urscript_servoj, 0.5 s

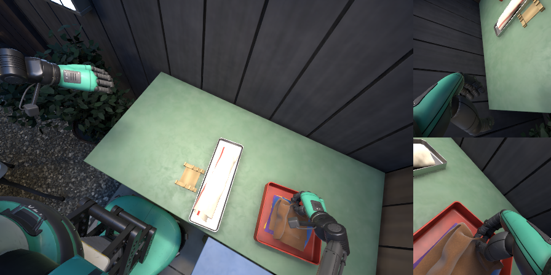R joints 72 77 -98 56 140 -38 -62, 474 -605 828, 0 0 -100, 97 24 0, 0, tips 15 41 123, 24 54 125, 6 53 124, -10 43 56, -22 41 51. L joints 36 62 -27 131 59 -69 -21, 468 196 1029, 43 24 -87, -46 89 1, 52, tips 15 -14 124, 21 -80 125, 4 -80 125, -13 -81 121, -27 -83 109. Torso joints 286. Base. Camera 238 -305 1560, 41 15 -90, 45 -89 5
servoj([1.2640, 1.3443, -1.7104, 0.9752, 2.4490, -0.6703, -1.0905]) # right
rq_move(255) # right
set_thumb([0.015, 0.041, 0.123]) # right
set_index([0.024, 0.054, 0.125]) # right
set_middle([0.006, 0.053, 0.124]) # right
set_ring([-0.010, 0.043, 0.056]) # right
set_little([-0.022, 0.041, 0.051]) # right
servoj([0.6361, 1.0880, -0.4636, 2.2814, 1.0373, -1.2018, -0.3593]) # left
rq_move(118) # left
set_thumb([0.015, -0.014, 0.124]) # left
set_index([0.021, -0.080, 0.125]) # left
set_middle([0.004, -0.080, 0.125]) # left
set_ring([-0.013, -0.081, 0.121]) # left
set_little([-0.027, -0.083, 0.109]) # left
set_torso([0.286])
set_base([0.000, 0.000, 0.0000])

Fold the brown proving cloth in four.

servoj([1.3063, 1.4003, -1.7048, 1.0449, 2.3765, -0.6871, -1.0292]) # right
set_thumb([0.017, 0.052, 0.119]) # right
set_index([0.022, 0.048, 0.123]) # right
set_middle([0.006, 0.048, 0.122]) # right
set_ring([-0.011, 0.042, 0.057]) # right
rq_move(119) # left
set_ring([-0.013, -0.080, 0.121]) # left
set_little([-0.027, -0.082, 0.109]) # left
